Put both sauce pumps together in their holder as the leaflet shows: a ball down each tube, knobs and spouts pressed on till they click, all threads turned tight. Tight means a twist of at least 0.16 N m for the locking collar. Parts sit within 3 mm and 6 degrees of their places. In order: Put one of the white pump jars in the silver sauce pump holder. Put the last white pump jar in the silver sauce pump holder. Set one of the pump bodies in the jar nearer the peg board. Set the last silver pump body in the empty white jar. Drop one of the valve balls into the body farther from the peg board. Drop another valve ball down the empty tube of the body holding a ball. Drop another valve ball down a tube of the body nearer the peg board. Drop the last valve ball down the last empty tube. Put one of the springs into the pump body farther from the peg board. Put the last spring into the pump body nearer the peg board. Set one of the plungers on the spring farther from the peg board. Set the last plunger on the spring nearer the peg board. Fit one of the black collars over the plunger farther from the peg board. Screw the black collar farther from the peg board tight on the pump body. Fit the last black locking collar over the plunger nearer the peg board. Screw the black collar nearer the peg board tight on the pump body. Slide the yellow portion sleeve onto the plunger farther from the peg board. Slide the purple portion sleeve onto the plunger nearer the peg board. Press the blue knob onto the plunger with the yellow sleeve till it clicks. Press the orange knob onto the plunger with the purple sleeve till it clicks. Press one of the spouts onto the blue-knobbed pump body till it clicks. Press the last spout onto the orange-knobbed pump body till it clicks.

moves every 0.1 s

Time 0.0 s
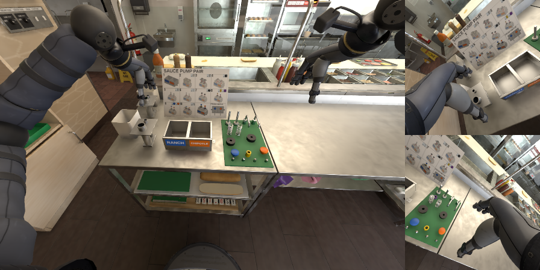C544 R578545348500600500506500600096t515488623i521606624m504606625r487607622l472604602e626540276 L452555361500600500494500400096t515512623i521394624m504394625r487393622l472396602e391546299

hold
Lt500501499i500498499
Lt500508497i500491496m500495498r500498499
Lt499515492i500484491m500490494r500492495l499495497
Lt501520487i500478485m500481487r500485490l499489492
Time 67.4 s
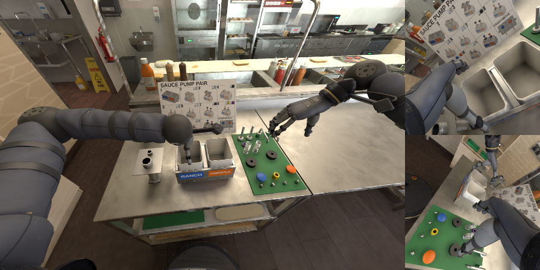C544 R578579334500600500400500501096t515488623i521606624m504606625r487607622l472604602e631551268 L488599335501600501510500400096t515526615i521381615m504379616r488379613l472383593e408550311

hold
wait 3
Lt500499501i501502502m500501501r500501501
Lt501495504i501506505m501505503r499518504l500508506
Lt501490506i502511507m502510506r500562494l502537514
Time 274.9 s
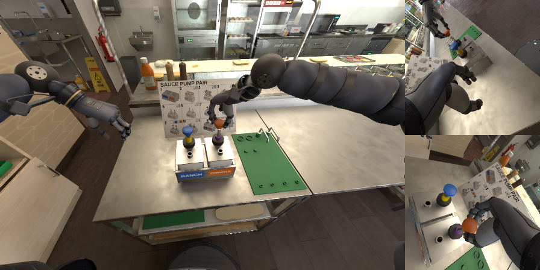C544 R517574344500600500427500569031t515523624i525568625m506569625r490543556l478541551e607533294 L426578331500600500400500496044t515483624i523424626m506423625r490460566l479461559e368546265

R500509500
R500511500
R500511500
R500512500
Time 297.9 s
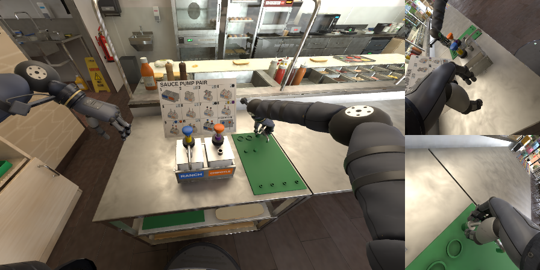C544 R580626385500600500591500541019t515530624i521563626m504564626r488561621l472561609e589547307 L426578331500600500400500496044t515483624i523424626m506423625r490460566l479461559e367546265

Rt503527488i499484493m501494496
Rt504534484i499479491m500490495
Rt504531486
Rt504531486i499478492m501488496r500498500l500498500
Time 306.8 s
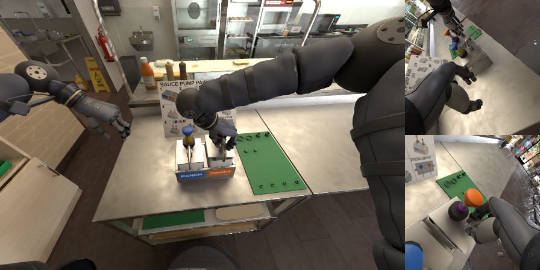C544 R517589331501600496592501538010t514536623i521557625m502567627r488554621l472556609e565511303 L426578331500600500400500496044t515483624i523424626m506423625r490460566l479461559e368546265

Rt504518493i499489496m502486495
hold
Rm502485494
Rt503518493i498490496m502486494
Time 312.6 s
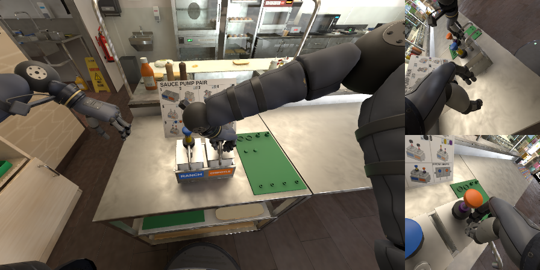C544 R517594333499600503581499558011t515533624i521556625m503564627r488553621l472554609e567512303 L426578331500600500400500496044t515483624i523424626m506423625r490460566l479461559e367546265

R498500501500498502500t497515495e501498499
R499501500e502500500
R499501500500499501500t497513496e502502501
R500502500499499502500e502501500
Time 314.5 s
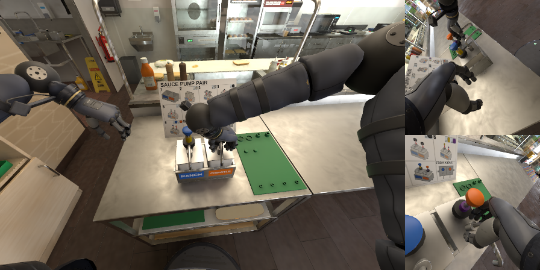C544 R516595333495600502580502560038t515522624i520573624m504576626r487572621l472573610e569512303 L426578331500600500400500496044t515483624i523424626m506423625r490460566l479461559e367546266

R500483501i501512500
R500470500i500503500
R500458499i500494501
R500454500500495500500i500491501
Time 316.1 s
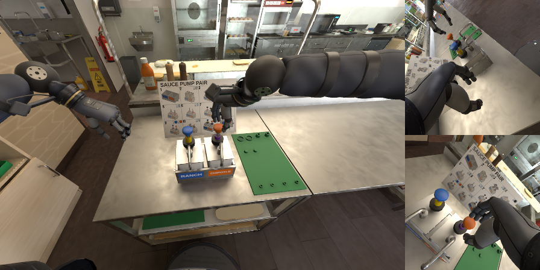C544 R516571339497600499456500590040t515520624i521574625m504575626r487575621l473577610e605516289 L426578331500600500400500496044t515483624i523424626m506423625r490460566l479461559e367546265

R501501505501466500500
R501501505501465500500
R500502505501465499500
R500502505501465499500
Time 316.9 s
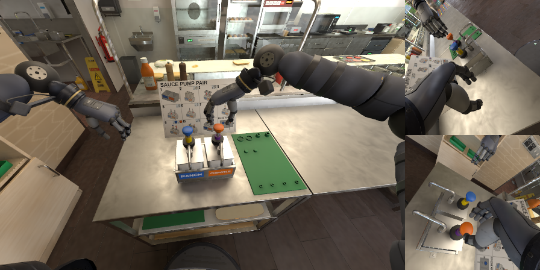C544 R516572343499600499400499505040t515520624i521574625m504575626r487575621l473577610e603535298 L426578331500600500400500496044t515483624i523424626m506423625r490460566l479461559e367546265

R500502505501468499500
R499501504501474500500
R499501502501482500500
R501501501500490499500
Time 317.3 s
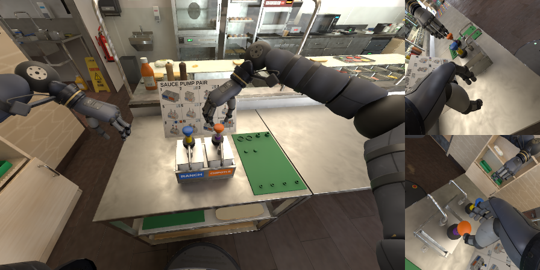C544 R516573344499600500406499466040t515520624i521574625m504575626r487575621l473577610e595539303 L426579331500600500400500496044t515483624i523424626m506423625r490460566l479461559e368546265

R501500500
hold
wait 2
Rt500498501i500503501
Rt500490502i501511502m500506501r500492497l500497499
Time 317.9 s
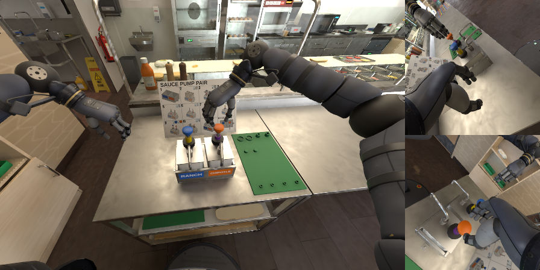C544 R516573345500600500407500463040t515519624i521575625m504575626r487575621l473577610e593539304 L426578331500600500400500496044t515483624i523424626m506423625r490460566l479461559e367546265

Rt500479501i502519501m501517501r501477484l503480494
Rt501473499i503526499m502526500r502465460l506464477
Rt501477497i502518498m502525499r502475453l506467459
Ri501512497r501489463l502482458
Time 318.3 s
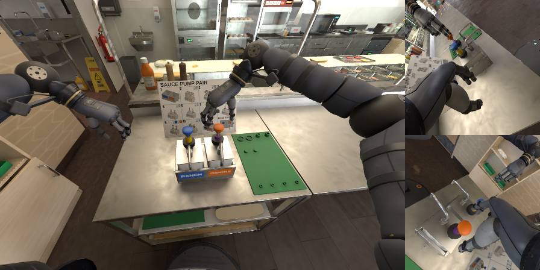C544 R516573345500600500407500463093t515493624i524602626m506599626r489540585l478542588e594539304 L426578331500600500400500496044t515483624i523424626m506423625r490460566l479461559e367546265

Rl500496474
Rl500500492
Rr501500498l501500498
Rl501500498
Rr500501499
hold
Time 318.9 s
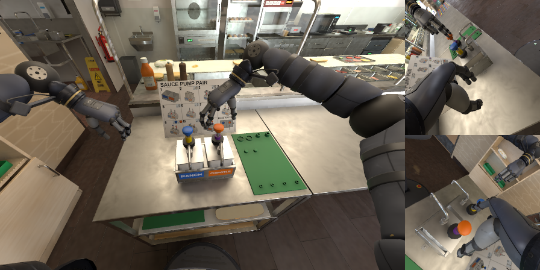C544 R516573345500600500407500464096t515488623i523601626m506606626r490540566l479539560e594539304 L426578331500600500400500496044t515483624i523424626m506423625r490460566l479461559e367546265

Rl500501499
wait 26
Rt500503501i500502500 L502500499t500499500i500502500m500501500
R500501500t500515502i500494500m500491500 L509498496t500495500i500506500m500505500
Rt500517502i500490500m500488500 L519495492
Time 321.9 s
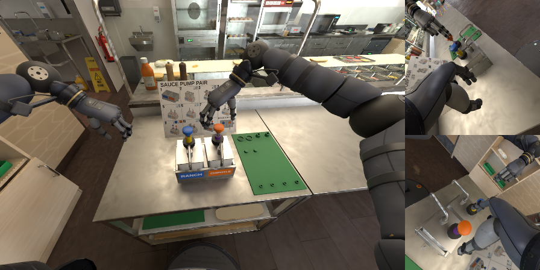C544 R516573345500600500407500464089t516496625i523598626m506601626r490540566l479539560e594539304 L429578330500600500400500496039t515480624i523427626m506426625r490460566l479461559e368546266

Ri500489500 L532492488t500495500i500505500m500505500
R501501500t499510500i500490500m500489500 L541490484t500499500i500502500m500501500
R502505501498500502500t499503500i500490500m500489500 L546489482t500492499i500505499m500504499r500500499l500500499
R502509502495500504500t500504500i500497500m500490500 L547488481t500498500i500501500m501502500r500499500l500499500
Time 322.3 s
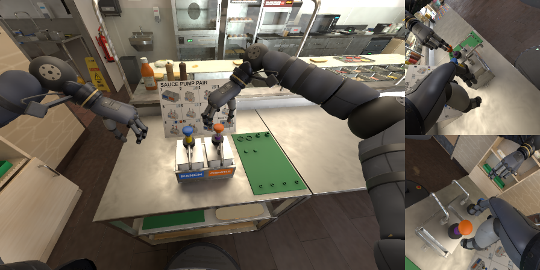C544 R517575345498600497407497463064t515507625i523585626m506587626r490540566l479539560e594540304 L447574323500600500400500496029t515475624i523432625m506430625r490460566l479461559e369545270

R502515502495500503500t500503500i500497500m500495500 L548489481501500500500t500494499i500503499m500503499e510490519
R500520501t500502500i500498500m500497500e502509500 L548490482t500502500i500498500m500500501r500500501l500500501e513488522
R499523499t500502500e503509499 L548491484501501499500e517486526
R500523499i500500499m500497499e504510498 L548493487502502499500m500499500
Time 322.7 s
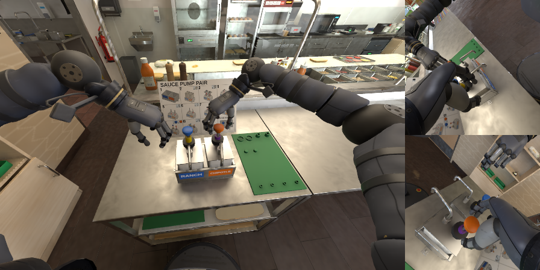C544 R517584345496600494407494464058t515510625i523583626m506583626r490540566l479539560e594545305 L469569315500600501400500498029t515475624i523431625m506431626r490460566l478461560e375539280

R500523500t501512499i500496500m500493499r500500498l500500498e501510500 L546496490504502499500
R500520500t500501500i500499500m500499500r500500499l501500500 L544499493505502499500
R499517500i501500500m500502500r500499500 L543501495505503499500
R500514500500500501500r500500501l500500501 L543502497506504500500e530487529
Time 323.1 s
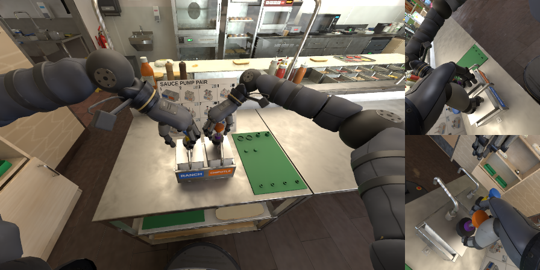C544 R516591345496600494407494464054t515512625i524582625m506581625r490540566l479539559e594548304 L488568313500600508400500502030t515476624i523431625m506431625r490460566l478461560e386534293

R500513499i500501500 L543505499506504500500e532487527
R500512499 L542507500506503499500e533490524
R500507500 L536508501505502499500e530494520
L529508502503502499500e526496516
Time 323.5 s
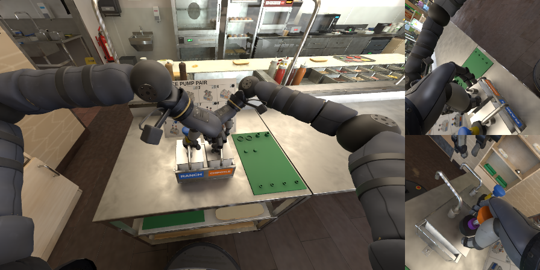C544 R516596345496600494407494464056t515511625i523582626m506583625r490540566l478539560e594551304 L505572313500599516400499506030t515476624i523431625m506430625r490460566l478461560e400530304

L524511503502501499500
L522512503
L520511503
L516509502
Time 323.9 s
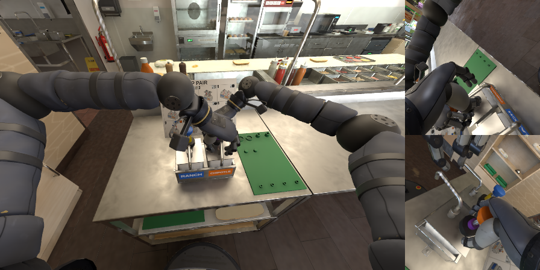C544 R516596345496600494407494464056t515511625i523582626m506583625r490540566l478539560e595551304 L515577314501599517400500507030t515476624i523431625m506430625r490460566l478461560e410530309

L509505501
L502502500
hold
hold
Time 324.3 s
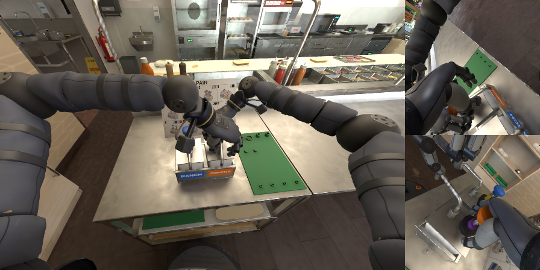C544 R516596345496600494407494464056t515511625i523582626m506583625r490540566l478539560e595551304 L516578315501599517400500507030t515476624i523431625m506430625r490460566l478461560e413531311

Rt500504499i500496500m500496500 L500504500t500497500i500503500m500503500
Rt500511499i500488500m500488500 L500509500t500496500i500502500m500501500r500500499l501500499
Rt500512500i500488500 L500512500t501485496i499507498m500507498r500500497l501500498
Rt500502500i500499500m501500500 L500511500500501500500t500497500i500501500m500501500r500500499l501500500
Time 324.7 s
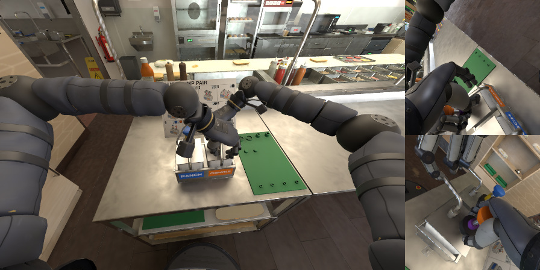C544 R516596345496600494407494464044t515516625i524575626m506575626r490540566l478539560e595551304 L516582315501599517400500507017t516467623i523435624m506435624r490460565l479461559e412532311

Rt501515497i499496498m500497498r500500498l501500498 L500510499t501487496i499507498m500507498r500500499l500500499
Rt502530492i499489497m500490496r500500497 L500510499t499506502i501499501m500499501r500500502l500500501
Rt503536489i498484496m499485495l501500497 L500506500t500497500i500502500m500503500r500499500l500500499
Ri498483496m500485495r500500497 Lt499508502i501496501m500497501r500500501l500500501
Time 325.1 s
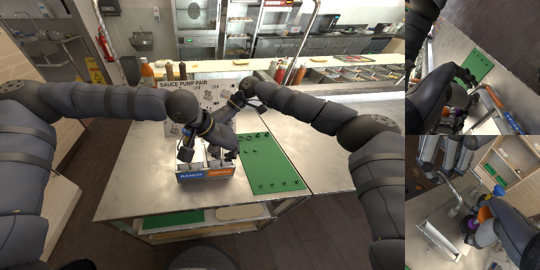C544 R517596345496600494407494464042t515519624i524576625m506576625r490540563l479539557e595551304 L516585314501599517400500508015t515466623i523437625m506437624r490459565l479461559e412535311

Rt503536488i498480495m500481494r500500497l501500497 Lt500505501i500498501m500498501
hold
Ri498480496r500500497l501501498 Lt500498501i500503501m500503501
R499500499l500500498 Li500505500m500504500
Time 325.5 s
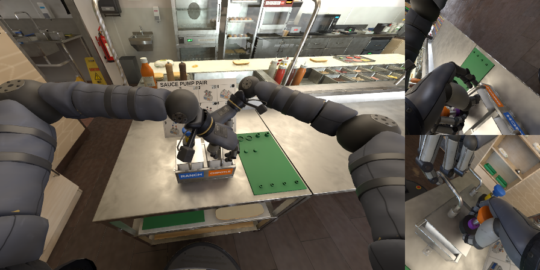C544 R516596345496600494407494464041t516519624i524575625m507575625r490540560l479540554e595551304 L516585314501599517400500508019t515470624i523436626m506436626r490460566l479461560e412535312

R499501500 Lt500495500i500506500m500505500
R499502500r500501497l500500498 Lt500495500i500507500m500505500
R500503500 Lt500495500i500506500m500505500
Li500501499m500505500
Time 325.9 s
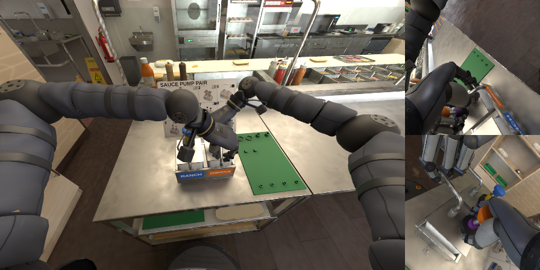C544 R516596345496600494407494464041t516519624i524575625m507575625r490541557l479540552e594551305 L517585315501599517400500508008t515464625i524442626m506441626r490460566l479461560e412535312

R500504500r500501499l500501499 Lt500496500i500500499m500500499
L501500500500497500500t500493498i499507498m500504498
L502500500500495500500t502480492i498514496m499510495r500500498l500500498
Rm499483495r499501499l500501499 L503500500500495500500t504469484i496520493m499517492r500500497l501500497e504493500
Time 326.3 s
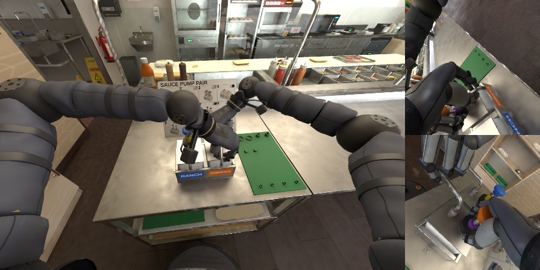C544 R517596345496600494407494464041t516519624i524575625m507575625r490541557l478541551e595551305 L517585315500599517400500503005t515463625i524444626m506443625r490460565l479461559e413534312

L504500500500495500500t505465481i496519491m499516491
L505500500500494500500t505464481i496518492m499516492r500500497l501499497
L504500501500494500500r500500497
L504500501500495500500t506464482i494516493l500500498
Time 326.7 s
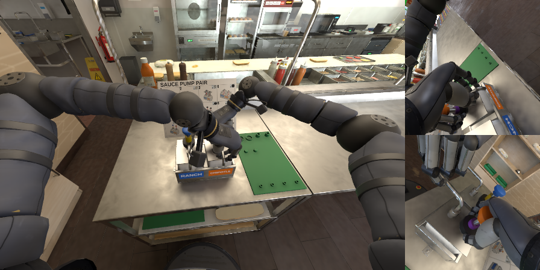C544 R517596345496600494407494463041t515519624i524575625m506575625r490542556l478541551e595551305 L519585315499599517400500494003t514463624i524445625m501445624r490460561l479460555e415531312

L503500501500495500500t506464481i495517492m504514493r500500497l500500498
hold
L500501501i498519491r500499497l500499498
L500501501500499500500
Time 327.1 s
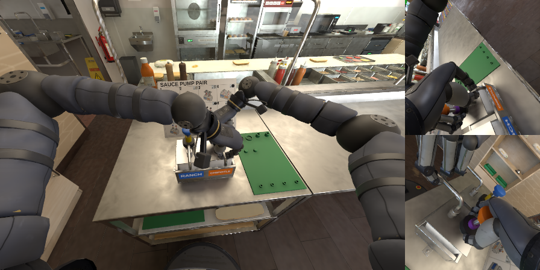C544 R516596345496600494407494463041t515519624i524575625m506575625r490542556l478541551e595551305 L520585315498598517400500491003t515463624i516445625m506445624r490460558l479460553e417531313

hold
Lt504465481m499513493r499499498l500499498
hold
L500500501500499500500
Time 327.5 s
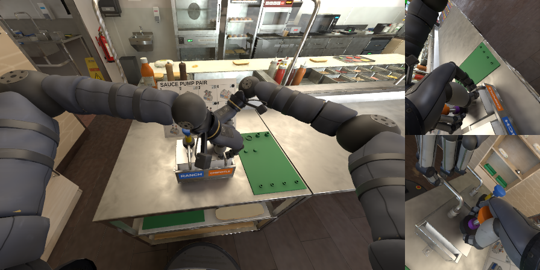C544 R516596345496600494407494463041t515519624i524575625m506575625r490542556l478541551e595551305 L520585314498598517400500490003t515463624i516444625m504445624r490459556l478459551e417530313

L500500502500497500500t503465482i503520491m501514493r500498499
hold
L499499501
L500498500t502465482i499519492
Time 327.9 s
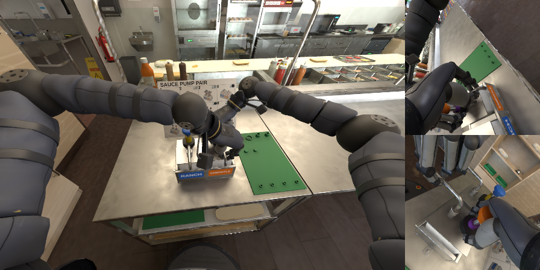C544 R516596345496600494407494463041t515519624i524575625m506575625r490542556l478541551e595551305 L520584315498598518401500488003t515463624i522445626m505444625r490457556l478459551e417530313

L500497500
Li496516493
Lt503464481i492512494
hold
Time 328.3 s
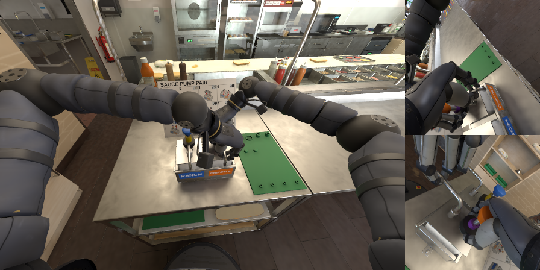C544 R517596345496600494407494463041t515519624i524575625m506575625r490542556l478541551e595551305 L520584315498598517401500487003t513463624i525445626m505444625r490457556l478459551e417530313

Lt505465482i495516493
hold
R499503500 L500501500500501500500
R499502500 L499503501i497518492m500516491
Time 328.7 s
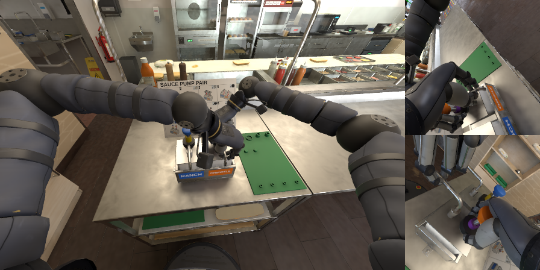C544 R516596345496600494407494464041t515519624i524575625m506575625r490542556l478541551e595551305 L520584314498598517401500488003t513462624i522444626m505444625r490457556l478459551e417530313

R499501500 L499503501
R499500500 L498503501500501500500
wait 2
Rt505537488r500501500
hold
Lt504473488i496514494m504512494
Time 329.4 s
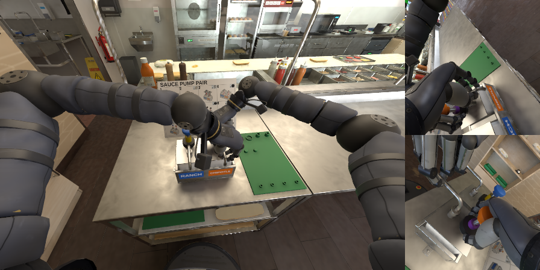C544 R516596345496600494407494464041t515519624i524575625m506575625r490542556l478541551e595551305 L520585314498598517401500490003t513463624i524445626m501445624r490457556l478459551e417530313

Lt501490497i499505498m502504498
L499501502t500501500i500499500m499500500
Lt499502500i501498500m498498500
Lt499502499i500496500m498497500
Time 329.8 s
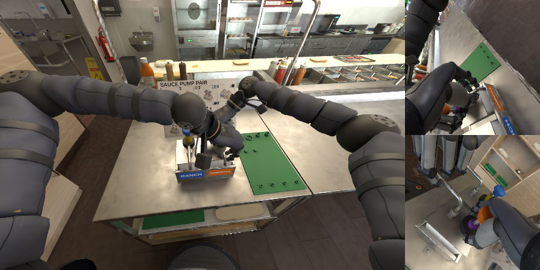C544 R516596345496600494407494463041t515519624i524575625m506575625r490543556l478541551e595551305 L520585314498598517401500490007t513466624i524443626m501443625r490457556l478459551e417530313

L499500501t500503499i500496500m498496500
Lt501512499i500487499m500486500r500502504l500500503
Lt502515501i500484500m502483501r500501504l500501503
L500498500i499487500m503488501r500502507l501502506
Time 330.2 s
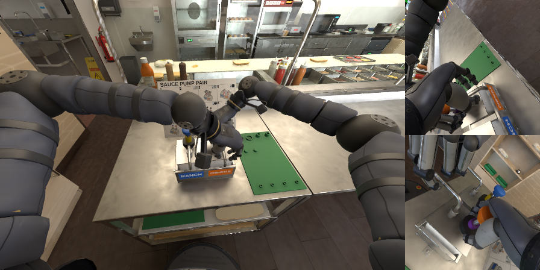C544 R516596345496600494407494463041t515519624i524575625m506575625r490543556l478541551e595551304 L519585315498598517401500489028t514475624i524432625m501431625r490458559l478459553e417530312

L500490500m504495500r500500504l500501503
L500481500m504499500r500500504
L497476499r500500502l500500502
L492475499r500500502e492487493
